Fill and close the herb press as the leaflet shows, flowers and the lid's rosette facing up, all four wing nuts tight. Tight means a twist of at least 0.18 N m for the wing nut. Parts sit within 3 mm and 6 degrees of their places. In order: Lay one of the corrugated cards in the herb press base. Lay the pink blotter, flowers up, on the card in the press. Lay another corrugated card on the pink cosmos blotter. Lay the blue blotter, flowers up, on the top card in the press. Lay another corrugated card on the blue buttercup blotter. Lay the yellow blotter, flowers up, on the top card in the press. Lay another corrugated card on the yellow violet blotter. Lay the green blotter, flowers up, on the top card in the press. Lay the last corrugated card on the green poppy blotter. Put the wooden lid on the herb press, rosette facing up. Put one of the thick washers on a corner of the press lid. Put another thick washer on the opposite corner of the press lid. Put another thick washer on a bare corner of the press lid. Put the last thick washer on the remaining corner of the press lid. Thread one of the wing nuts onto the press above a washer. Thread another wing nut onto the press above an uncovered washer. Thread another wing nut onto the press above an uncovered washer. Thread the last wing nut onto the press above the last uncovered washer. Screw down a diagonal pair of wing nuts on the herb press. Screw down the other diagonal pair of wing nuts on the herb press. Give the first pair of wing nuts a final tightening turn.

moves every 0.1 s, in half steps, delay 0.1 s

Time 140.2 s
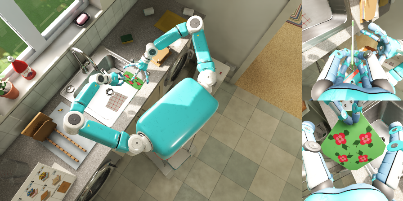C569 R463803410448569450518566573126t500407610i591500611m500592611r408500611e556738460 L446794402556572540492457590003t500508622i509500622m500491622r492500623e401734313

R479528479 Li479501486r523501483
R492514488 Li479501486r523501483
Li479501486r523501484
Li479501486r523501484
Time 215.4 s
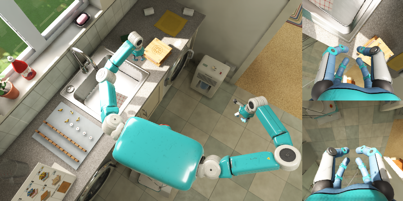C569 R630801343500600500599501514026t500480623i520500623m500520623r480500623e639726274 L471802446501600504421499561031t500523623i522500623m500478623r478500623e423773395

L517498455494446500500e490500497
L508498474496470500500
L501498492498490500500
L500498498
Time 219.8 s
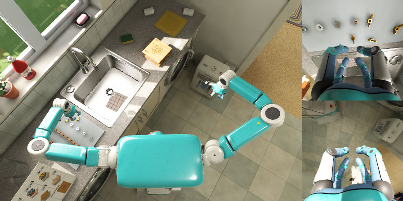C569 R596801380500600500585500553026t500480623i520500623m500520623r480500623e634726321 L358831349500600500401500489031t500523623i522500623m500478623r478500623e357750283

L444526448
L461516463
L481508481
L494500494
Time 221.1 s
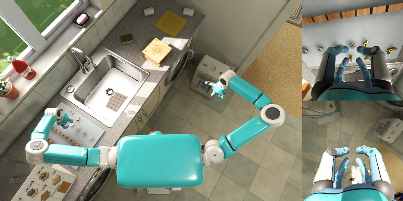C569 R596801380500600500585500553026t500480623i520500623m500520623r480500623e634726321 L347836339500600500401500489031t500523623i522500623m500478623r478500623e359742280

hold
L501498498
hold
L501500498
L502514501500502500500
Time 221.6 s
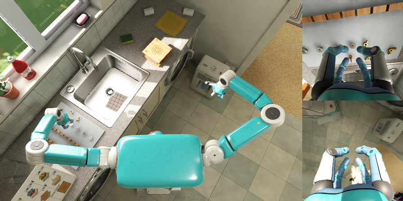C569 R596801380500600500585500553026t500480623i520500623m500520623r480500623e634726321 L347837339500600500401500489031t500523623i522500623m500478623r478500623e359742280

L503532504
L504546505
L503550504
L502544501
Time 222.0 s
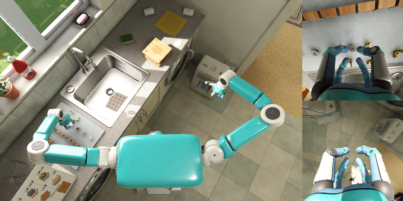C569 R596801380500600500585500553026t500480623i520500623m500520623r480500623e634726321 L348845340500600500400500490031t500523623i522500623m500478623r478500623e357749280

L501534498
L501518498
hold
hold
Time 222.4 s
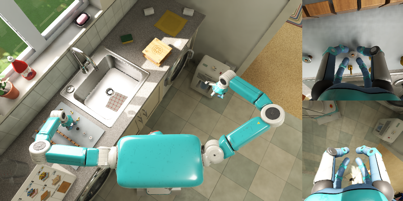C569 R596801380500600500585500553026t500480623i520500623m500520623r480500623e634726321 L348851340500600500400500490031t500523623i522500623m500478623r478500623e356756281

hold
Lt500496500i495500500m500505500r504500500
hold
Lt500496500i495500500m500505500
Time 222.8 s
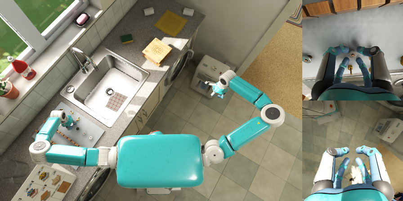C569 R596801380500600500585500553026t500480623i520500623m500520623r480500623e634726321 L348851340500600500400500490028t500521623i520500623m500480623r479500623e356756281

Lt500496500i495500500m500505500r504500500
Lt500496500i495500500m500505500r504500500
Lt500496500i495500500m500505500r504500500
Lt500501500i500500499r504500500
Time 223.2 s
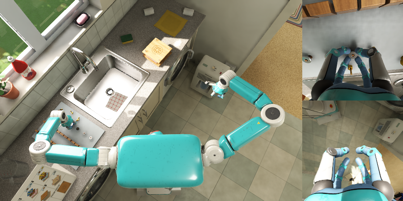C569 R596801380500600500585500553026t500480623i520500623m500520623r480500623e634726321 L348851340500600500400500490019t500517623i516500624m500485624r483500623e356756281

Lt500498499i495500498m500504498r503500499
Lt500493496i489500494m500510494r509500495
Lt500488494i483500491m500515491r515500492
Lt500488494i482500490m500516491r515500491
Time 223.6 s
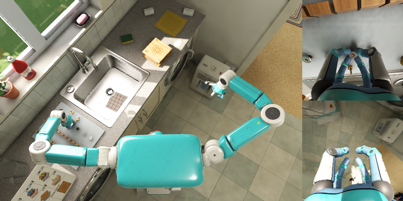C569 R596801380500600500585500553026t500480623i520500623m500520623r480500623e634726321 L348851340500600500400500490017t500516623i515500623m500487623r485500623e356756281

Li483500491m500515492
hold
Lt500493497i488500495m500510495r509500496
hold
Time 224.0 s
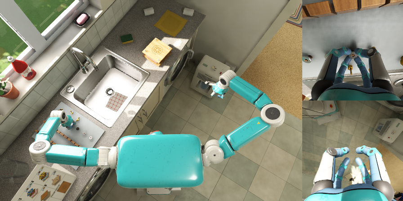C569 R596801380500600500585500553026t500480623i520500623m500520623r480500623e634726321 L348851340500600500400500490015t500516622i514500623m500487622r486500622e356756281

L500486500
L500466500
L503438499
L505408498499502497500
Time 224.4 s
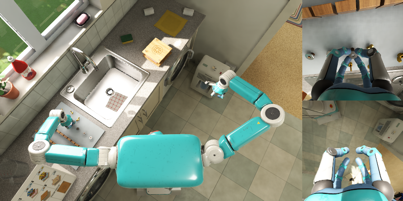C569 R596801380500600500585500553026t500480623i520500623m500520623r480500623e634726321 L348846340500600500400500490016t500516623i514500623m500487623r485500622e356753281

L518390505499506497500
L534384513500510500500
L547386518500514500500
L555388520500518500500t500492496i488501494r510501495
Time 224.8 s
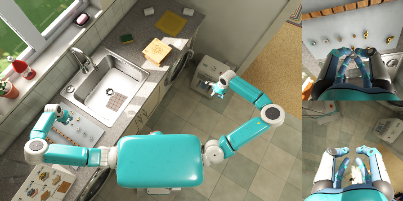C569 R596801380500600500585500553026t500480623i520500623m500520623r480500623e633726321 L353823342500600500400500496016t500516623i514500623m500487623r485500622e361736279

L558390519500518500500t500491496i487501494r511501495
L557390521500518500500i487501494r511501495
L557392521500518500500i486501493m500511494r512501494
L559394522498518499500i486501493m500513494r513501494e504494502
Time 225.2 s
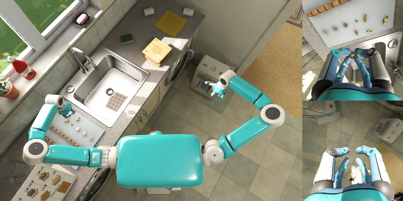C569 R596801380500600500585500553026t500480623i520500623m500520623r480500623e634726321 L366799347500600500400500509016t500516623i514500623m500487623r485500622e366726277

L557394521499518497500t500490495i485501492m500513493r513501493e498506512
L553398519501516498500i484501491m500514493r514501493e507490517
L545414517500514500500t500489494i483501490m500515492r515501492
L535436514500510500500t500492496i488501494m500510495r510501495
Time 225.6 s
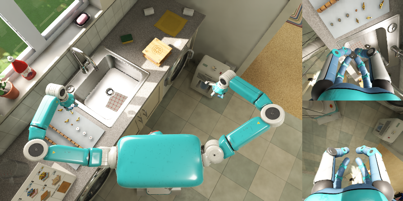C569 R596801380500600500585500553026t500480623i520500623m500520623r480500623e634726321 L376780351501600500402501521016t500516623i514500623m500487623r485500622e367724279

L522460509500508500500i489501494r510501495
L508482502t500493497i489502494r510502495
L500494500501500498500i488502494r510502495
Li488502494r510502495
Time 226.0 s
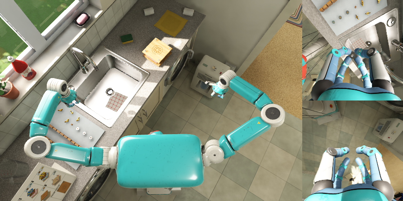C569 R596801380500600500585500553026t500480623i520500623m500520623r480500623e634726321 L381771354500600500404500526016t500516623i514500623m500487623r485500622e372718282

Li488502494r510502495
L501498498i488502494r510502495 B501500496
Lt500492496i488502494r510502495 B505500483
R501498498 L500498500i488502494r510502495 B510500463
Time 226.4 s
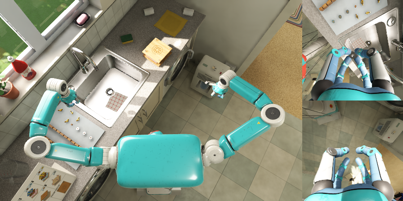C569 R597801380500600500585500553026t500480623i520500623m500520623r480500623e634726321 L382770354501600500404501526016t500516623i514500623m500487623r485500622e372718282

Li488502494r510502495 B513499446
L504498506i488502494r510502495 B515498436
R503498499 Li488502494r510502495 B516497435
Li488502494r510502495 B516496446
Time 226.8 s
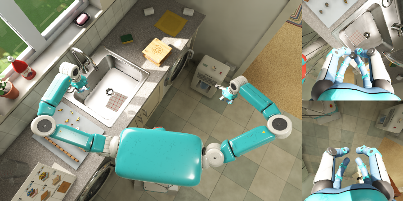C569 R612801369500600500592500538026t500480623i520500623m500520623r480500623e638726308 L396770379501600500409501542016t500516623i514500623m500487623r485500622e374718305

Li488502494r510502495 B512494464
L500498498i488502494r510502495 B507493482
R497496497 Li488502494r510502495 B505491493
R495494495 L494496490i488502494r510502495 B511491488
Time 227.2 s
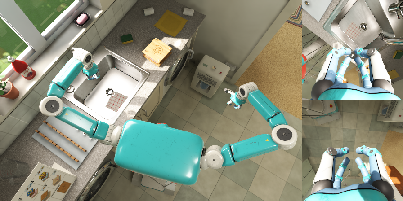C569 R621801363499600500596501528026t500480623i520500623m500520623r480500623e641726296 L407771396501600499414501551016t500516623i514500623m500487623r485500622e378718327

Li488502494r510502495 B521490475
L509498508i488502494r510502495 B532490470
Li488502494r510502495 B541492466
R500498502 Li488502494r510502495 B547493456
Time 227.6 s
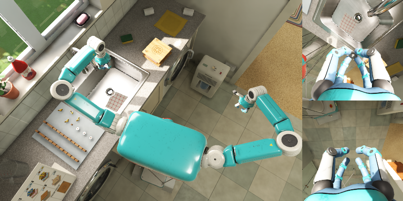C569 R634801358499600500599501516026t500480623i520500623m500520623r480500623e645726290 L426770417501600500421501561016t500516623i514500623m500487623r485500622e386718350

Li488502494r510502495 B550492452
Li488502494r510502495 B551490452
R506502500 Li488502494m500510496r510502495 B547491455
L500498500i488502494r510502495 B541490462
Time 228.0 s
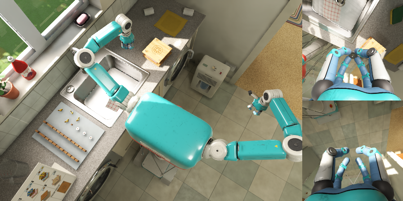C569 R653801353499600500600501496026t500480623i520500623m500520623r480500623e650726284 L461770453501600499435501576016t500516623i514500623m500487623r485500622e408718393

Li488502494r510502495 B534489477
R498496498 Li488502494m500510495r510502495 B523487493
R498498498 L494496493i488502494r511502495 B512486506
Li488502494r511502495
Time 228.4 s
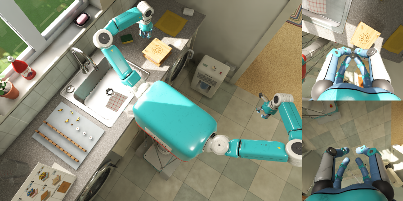C569 R663801349499600500599501484026t500480623i520500623m500520623r480500623e652726279 L484771471500600499444501583016t500516623i514500623m500486623r485500622e428718421

R490492494 Lt500492496i488502494m500511494r511502494
Li488502494r511502494
Li488502494r511502494
Li488502494m500510495r510502495
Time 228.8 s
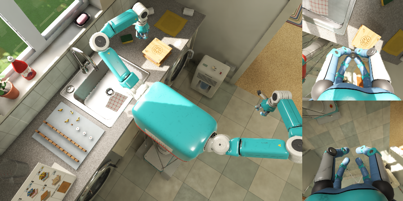C569 R662801353500600500599500488026t500480623i520500623m500520623r480500623e654726284 L478771468501600499441501581016t500516623i514500623m500487623r485500622e425718418

Li488502494r510502495
Li488502494r510502495
Li488502494r510502495
Li488502494r510502495
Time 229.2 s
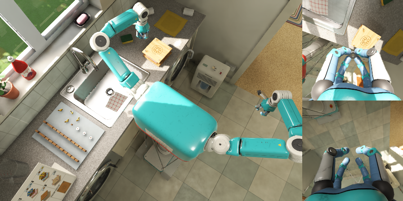C569 R662801353500600500599500488026t500480623i520500623m500520623r480500623e654726284 L478771468501600499441501581016t500516623i514500623m500486623r485500622e425718418

Li488502494r511502495 B500500500
L498508509t500487493i481503489m500517490r517503490
L498520519t500485492i478502487m500521488r521502488
L500540541i478502487r521502488
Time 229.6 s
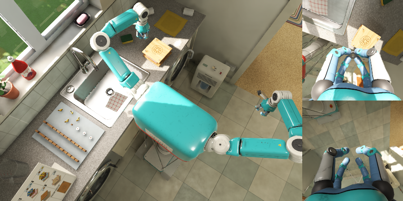C569 R662801353500600500599500488026t500480623i520500623m500520623r480500623e654726284 L478772469501600499442501581015t500515622i514500623m500487623r485500622e426718418

L503558558500502500500i478502487r520502489
L503574567t500484491i477502486m500521487r521502488
L500584569500502500500t500482489i475502483m500524484r524502485
L498590562502502500500t500480488i472502481m500527482r526502483
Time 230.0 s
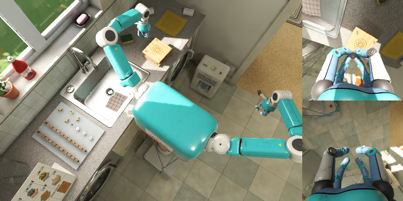C569 R662801353500600500599500488026t500480623i520500623m500520623r480500623e654726284 L478786482500600499442501582015t500515622i514500623m500487623r486500622e434717424

L498598549502502500500t500479487i471502479m500528480r528502481
L497606525502502500500i471502479r528502481
L496610499502502500500i471502479r528502481
L494604481i471502479r527502481
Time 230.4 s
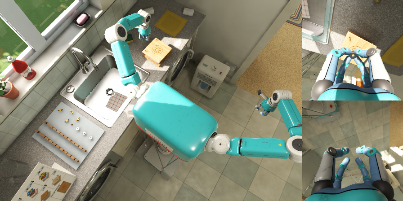C569 R662801353500600500599500488026t500480623i520500623m500520623r480500623e654726284 L478809491500600500443500582014t500515622i514500623m500487623r486500622e445722433

L493596477500502500500i471502479r527502481
L494576481t500480488i471502480r527502482
L498554490t500486492i479503487m500520488r520503489
L499528496i479503487r520503489
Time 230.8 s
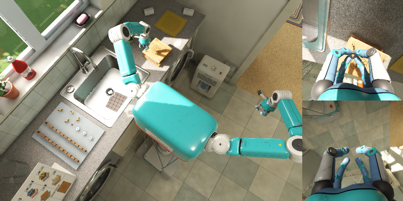C569 R662801353500600500599500488026t500480623i520500623m500520623r480500623e654726284 L477828486500600499444500583014t500515622i514500623m500487623r486500622e448728438

L499510496i479503487r520503488e495510503
L500498498i479503487r520503488e492504500
Li479503487r520503488
Li479503487r520503488
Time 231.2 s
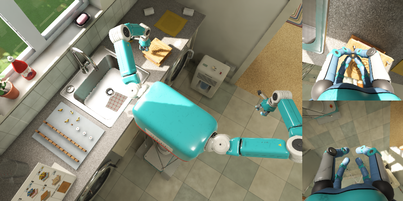C569 R662801353500600500599500488026t500480623i520500623m500520623r480500623e654726284 L477831486500600500444500583015t500515622i514500623m500487623r486500622e449730439

Li479503488r520503488
Li479503488r520503488
Li479503487r520503487
Li478503487r520503488
Li478503487r520503488
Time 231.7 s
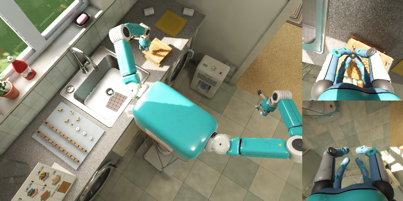C569 R662801353500600500599500488026t500480623i520500623m500520623r480500623e654726284 L477831486500600500444500583015t500515622i514500623m500487623r486500622e449730439

Li478503487r520503489
L500500500i478503487r520503489
L498504500i478503487r520503489
L498506500i478503487r520503488
L500508500i478503487r520503488
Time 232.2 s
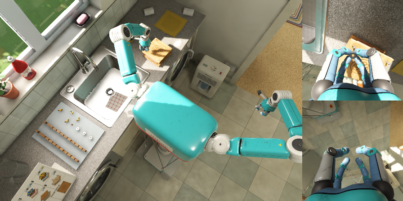C569 R662801353500600500599500488026t500480623i520500623m500520623r480500623e654726284 L477831486500600500444500583015t500515622i514500623m500487623r486500622e449730439

L500508500i478503487r520503488
L498506500i478503487r520503488
L498506500i478503487r520503488
L498506500i478503487r520503488
